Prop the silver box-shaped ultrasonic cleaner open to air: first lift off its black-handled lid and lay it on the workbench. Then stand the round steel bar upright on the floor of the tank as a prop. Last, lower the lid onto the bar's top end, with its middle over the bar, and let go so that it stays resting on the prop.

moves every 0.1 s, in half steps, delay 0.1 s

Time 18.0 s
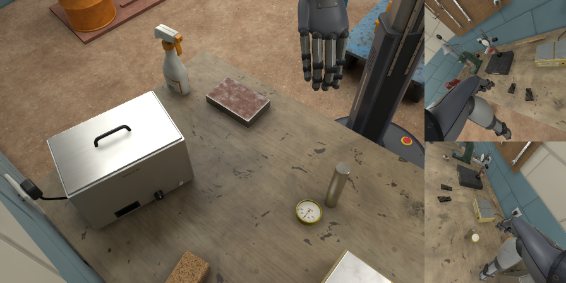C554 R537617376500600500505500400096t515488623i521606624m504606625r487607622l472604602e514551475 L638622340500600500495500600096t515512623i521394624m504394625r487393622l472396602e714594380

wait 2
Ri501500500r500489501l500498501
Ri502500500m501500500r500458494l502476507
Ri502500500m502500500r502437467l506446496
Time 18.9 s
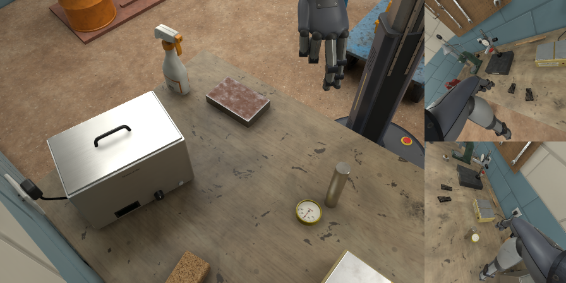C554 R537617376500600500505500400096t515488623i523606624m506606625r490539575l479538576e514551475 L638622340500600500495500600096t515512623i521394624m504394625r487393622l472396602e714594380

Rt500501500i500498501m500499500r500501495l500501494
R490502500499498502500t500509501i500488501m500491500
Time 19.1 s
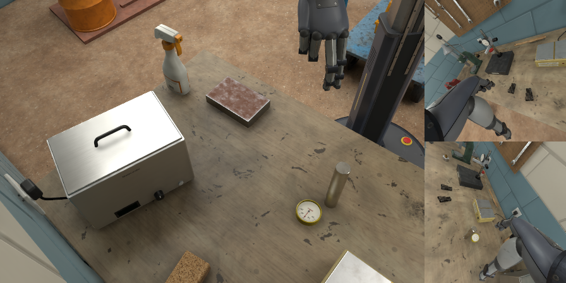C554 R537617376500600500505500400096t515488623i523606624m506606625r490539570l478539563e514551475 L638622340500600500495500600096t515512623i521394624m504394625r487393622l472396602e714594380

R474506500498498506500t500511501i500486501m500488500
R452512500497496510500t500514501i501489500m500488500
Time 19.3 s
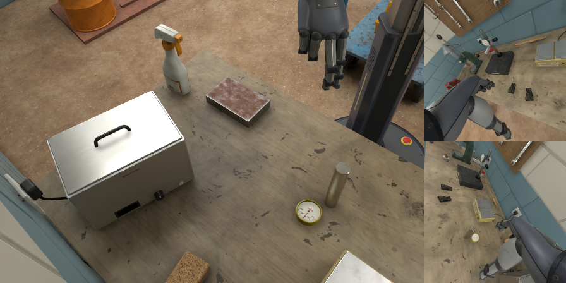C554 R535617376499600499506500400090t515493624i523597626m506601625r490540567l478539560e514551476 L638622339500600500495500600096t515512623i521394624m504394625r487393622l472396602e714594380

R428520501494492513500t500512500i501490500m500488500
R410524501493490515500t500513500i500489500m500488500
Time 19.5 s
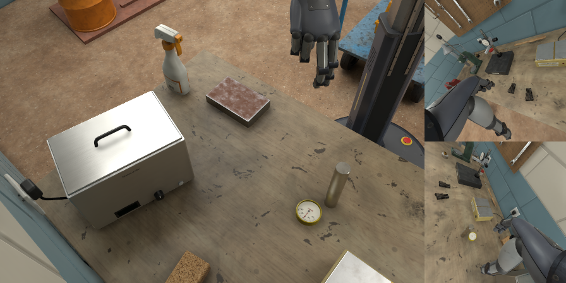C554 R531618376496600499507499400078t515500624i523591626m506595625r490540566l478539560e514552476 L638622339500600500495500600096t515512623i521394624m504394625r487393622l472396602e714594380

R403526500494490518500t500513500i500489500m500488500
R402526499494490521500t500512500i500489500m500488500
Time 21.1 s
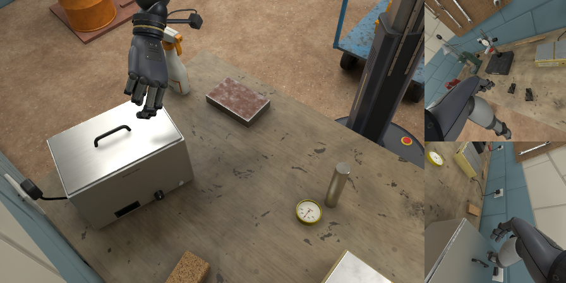C554 R446640374450582471539491408026t515526624i524567626m506567625r490540567l479539560e503587472 L638622339500600500495500600096t515512623i521394624m504394625r487393622l472396602e714594380

R450512499496494512500
R472506500
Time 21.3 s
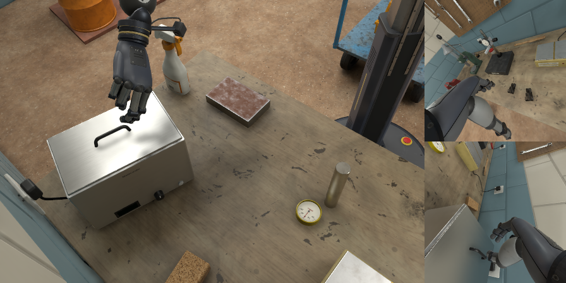C554 R437642374447578467543491410026t515526624i524567626m506567625r490540566l479539560e502591468 L638622339500600500495500600096t515512623i521394624m504394625r487393622l472396602e714594380

R489502501499500504500
R499500502500500503500
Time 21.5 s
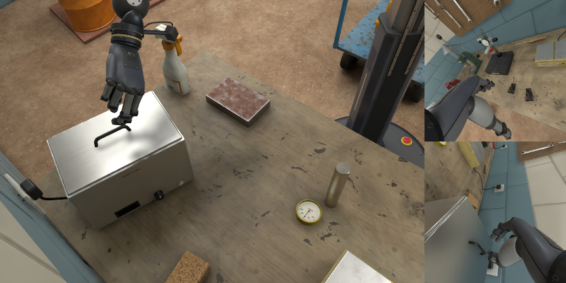C554 R434643374446577466544491411026t515526624i524567626m506567625r490540566l479539560e502592466 L638622339500600500495500600096t515512623i521394624m504394625r487393622l472396602e714594380

hold
hold
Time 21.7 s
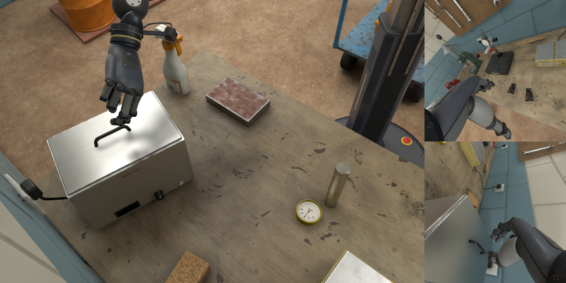C554 R434643374445576466544492411026t515526624i524567626m506567625r490540566l479539560e502592466 L638622339500600500495500600096t515512623i521394624m504394625r487393622l472396602e714594380

hold
R491516498
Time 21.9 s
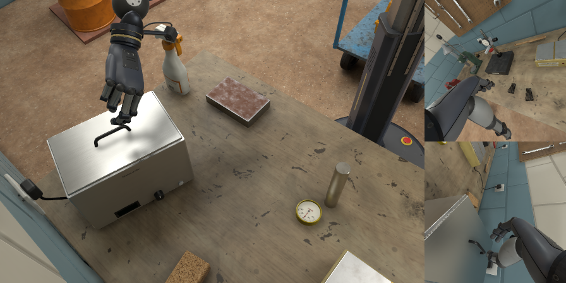C554 R434643374445576466544492411026t515526624i524567626m506567625r490540566l479539560e502592466 L638622339500600500495500600096t515512623i521394624m504394625r487393622l472396602e714594380

R482534494
R476548486
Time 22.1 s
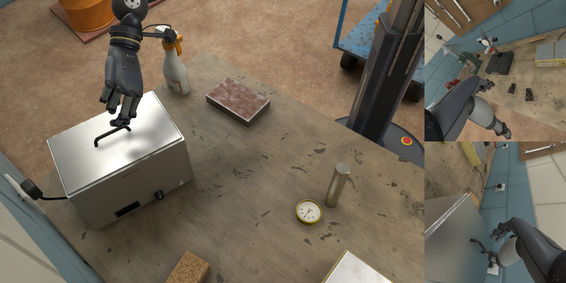C554 R432645374445576466544492411026t515526624i524567626m506567625r490540566l479539560e502593465 L638622340500600500495500600096t515512623i521394624m504394625r487393622l472396602e714594380

R471552485t500504500i500495500m500496500
R477538490500502500500t500505500i500494500m500495500
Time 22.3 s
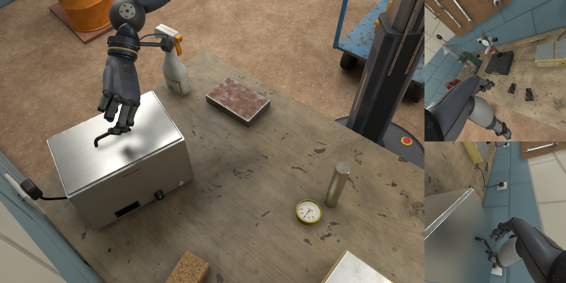C554 R430651372445576466544492411026t515526624i524567626m506567625r490540566l479539560e501594459 L638622340500600500495500600096t515512623i521394624m504394625r487393622l472396602e714594380

R488520493i500494500m500495500
R494508495t500504500i500494500m500495500
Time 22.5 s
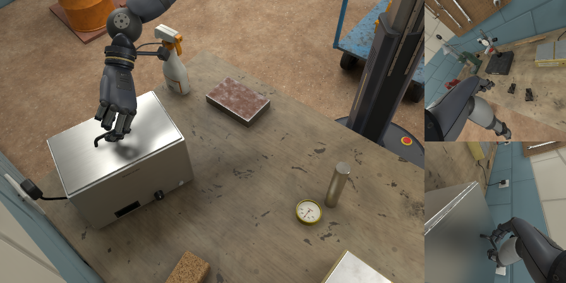C554 R427655371445576466543492410018t515530624i524563626m506563625r490540566l479539560e501594454 L638622339500600500495500600096t515512623i521394624m504394625r487393622l472396602e714594380

Rt500504500i500494500m500495500
Rt500504500i500494500m500495500
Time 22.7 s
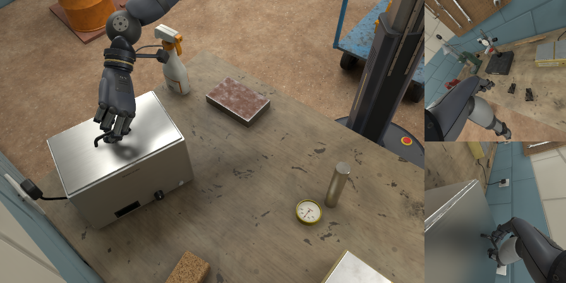C554 R427655370444576466543492410013t515532624i524559626m506560626r490540566l479539560e501596452 L638622339500600500495500600096t515512623i521394624m504394625r487393622l472396602e714594380

Rt500504500i500493500m500494500
Rt500504500i500494499m500500499
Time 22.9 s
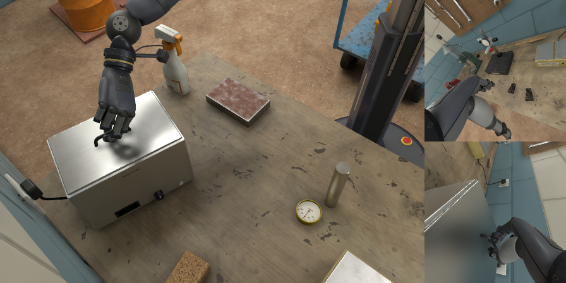C554 R427655370444576466543492410007t515535624i524556626m506558626r490540566l479539560e501596451 L638622340500600500495500600096t515512623i521394624m504394625r487393622l472396602e714594380

Rt500504500i500496499
Rt500503499m500497499
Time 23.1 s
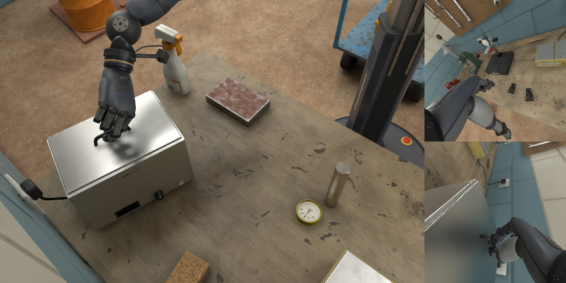C554 R427655370444576466543492410003t515536625i524551625m506557625r490540566l479539560e501596451 L638622339500600500495500600096t515512623i521394624m504394625r487393622l472396602e714594380

Rt500506498i499497499m500494499r500500498l500500498
Rt501510496i498495498m500492498r500500497
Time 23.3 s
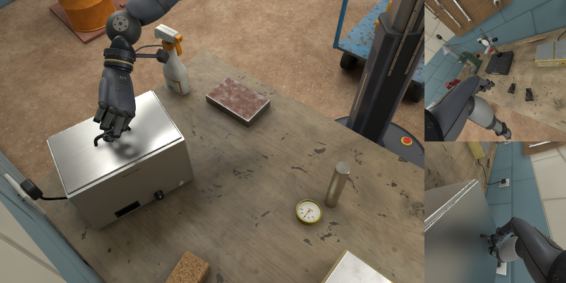C554 R427655371444576466543492410001t515537624i524550625m506556625r490540565l479539559e501596451 L638622340500600500495500600096t515512623i521394624m504394625r487393622l472396602e714594380

Rt500508497i499496499m500495498r500500497l501500497
Rt500507497i500498499r500500497
Rr500500497l501500497
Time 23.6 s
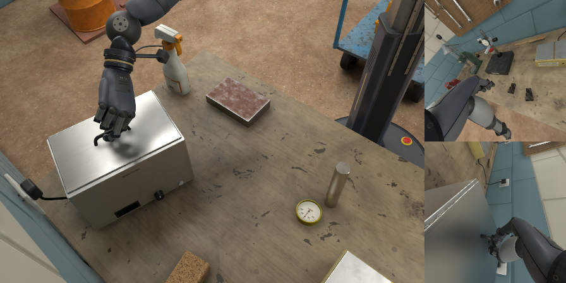C554 R427655370444576466543492410000t515537624i523549625m506555625r490540563l479539557e501596451 L638622339500600500495500600096t515512623i521394624m504394625r487393622l472396602e714594380

Rt500507498r500500497
R498490499i499499500r500500497l500500498
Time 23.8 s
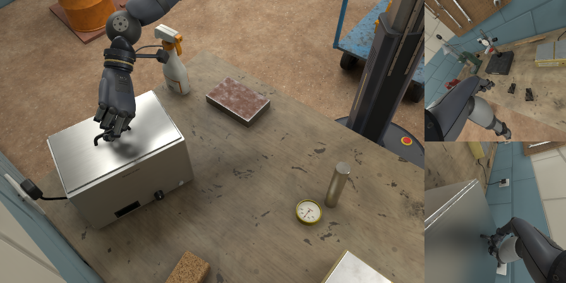C554 R427655370444576466543492410000t515537624i524549624m507555625r490540562l479539556e501596451 L638622339500600500495500600096t515512623i521394624m504394625r487393622l472396602e714594380

R498474499r500501497l500500498
R501464498
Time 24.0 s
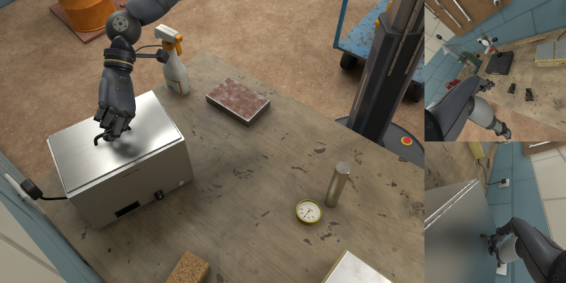C554 R427655371445576466543492410000t516537624i524549625m507555625r490540560l479539554e501596451 L638622339500600500495500600096t515512623i521394624m504394625r487393622l472396602e714594380

R509464502
R529470502i499496498r499501499l500501499
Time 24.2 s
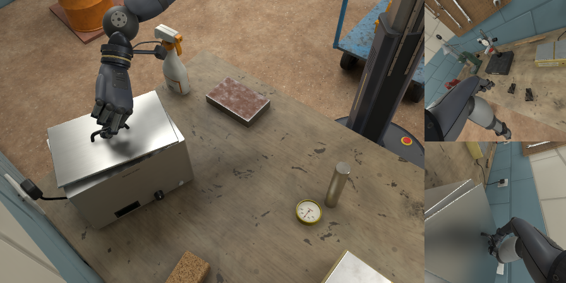C554 R426651370445576466543492410000t516537624i523550625m506555625r490540558l479539553e501596453 L638622339500600500495500600096t515512623i521394624m504394625r487393622l472396602e714594380

R550478504500502500500t500509497
R572484506t500510497m499495498r500501499l500501499
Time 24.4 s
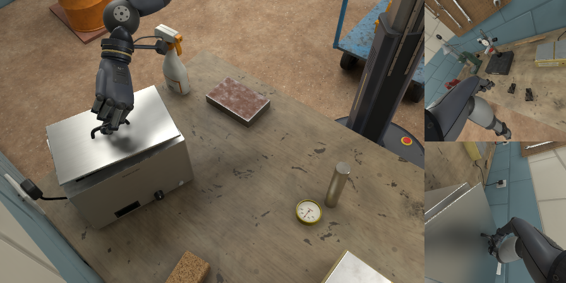C554 R429649370445576467543492410000t516537624i523550625m506555625r490541558l479540553e501597457 L638622339500600500495500600096t515512623i521394624m504394625r487393622l472396602e714594380

R591486508500504500500r500501499l500501499e513502584
R605490509500506500500e515490581
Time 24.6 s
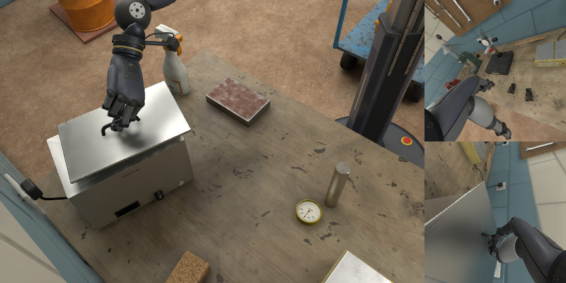C554 R436647371444576467542492410000t516537624i523549625m506555625r490541557l478540552e502598466 L638622339500600500495500600096t515512623i521394624m504394625r487393622l472396602e714594380

R612492507500506500500i499496499m500494497r500501499l500501499
R613496505500504500500r500501499
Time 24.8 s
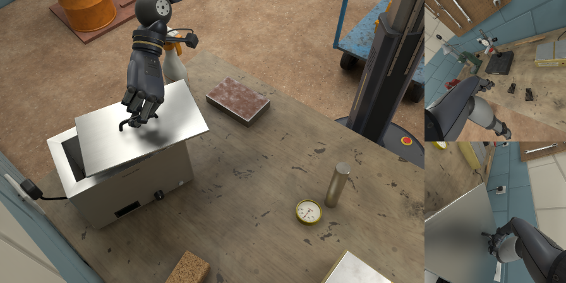C554 R449646372443576469540492408000t516538624i523550625m506555625r490542557l478541552e504595477 L638622339500600500495500600096t515512623i521394624m504394625r487393622l472396602e714594380

R613500505
R612502507500502497500e511474534
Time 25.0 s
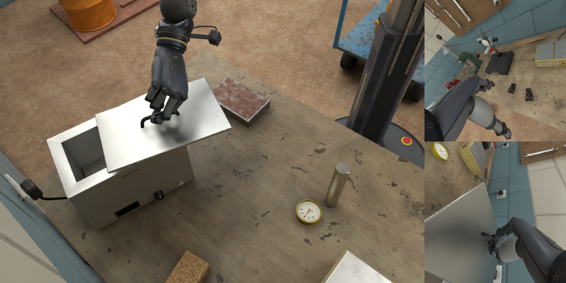C554 R458646373442576470538493408000t516537624i523549625m506554625r490542556l478542551e505593480 L638622340500600500495500600096t515512623i521394624m504394625r487393622l472396602e714594380

R612502507500504497500e511504534
R609506507498506499500e512532530 Le502502501
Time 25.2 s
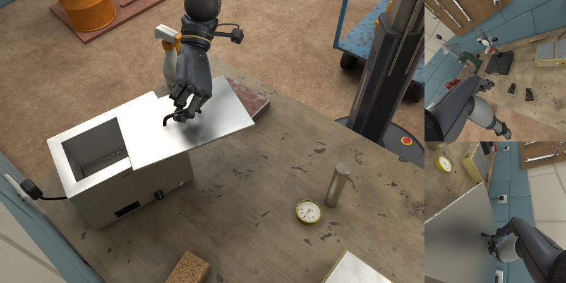C554 R473646374442576470538493408000t516537624i523549625m506554625r490543556l478542551e507590485 L638622339500600500495500600096t515512623i521394624m504394625r487393622l472396602e714595380

R606514507
R602528507500504500500e509550512
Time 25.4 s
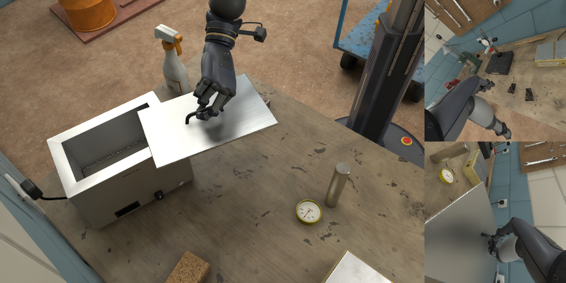C554 R481647374442576471536492407000t516537624i523549625m506554625r490543556l478542551e507592487 L638622339500600500495500600096t515512623i521394624m504394625r487393622l472396602e714595380

R597542506500506500500e507556501
R586558504500506500500e505554491
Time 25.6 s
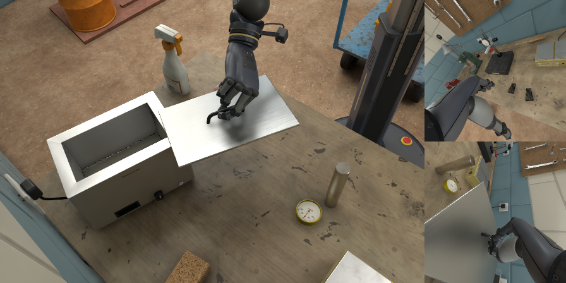C554 R495650375441576472534492406000t516537624i523549625m506554625r490543556l478542551e509601489 L638622339500600500495500600096t515512623i521394624m504394625r487393622l472396602e714594380

R573574504500506500500t499510497i500497499e503552487
R559586503500504500500e504554482
